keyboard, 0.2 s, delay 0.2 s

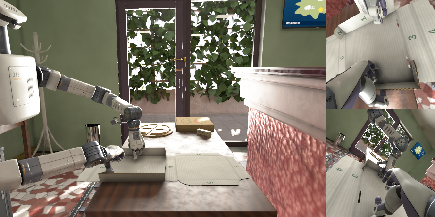R -217 418 913, 13 88 45, 24 -47 85, 28, tips 16 17 107, 16 77 108, 6 44 74, -9 40 66, -21 39 60. L -168 447 1099, -19 88 44, -37 -48 80, 29, tips 16 -17 107, 16 -77 108, 6 -44 74, -10 -40 66, -21 -39 60. Base. Camera 1282, 0 18 98, 100 1 0

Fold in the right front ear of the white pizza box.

R> a5 r17 s13 q1 l2 L> z8
